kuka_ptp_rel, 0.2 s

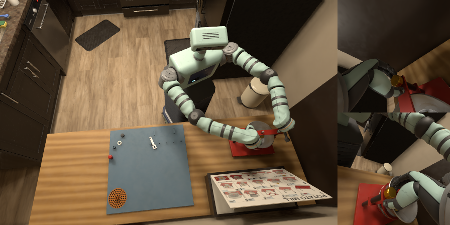R joints 98 21 -48 41 147 -118 -30, 565 16 211, 0 0 -100, -43 90 0, 34, tips 12 16 105, 18 62 105, 3 63 105. L joints 109 34 -87 45 125 -137 163, 651 220 213, 0 0 -100, -12 -99 0, 33, tips 13 -16 105, 18 -62 105, 3 -62 105. Torso joints 228. Base. Camera 665 -517 1207, -38 19 -90, 46 89 -1

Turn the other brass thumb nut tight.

R: PTP_REL {A1 -0.07, A2 0.09, A3 0.03, A4 0.01, A5 0.05, A6 -0.05, A7 -0.06}
R: GRIP(33.7)
L: PTP_REL {A1 0.02, A2 -0.25, A3 0.00, A4 -0.32, A5 -0.04, A6 -0.03, A7 -0.08}
L: GRIP(33.5)
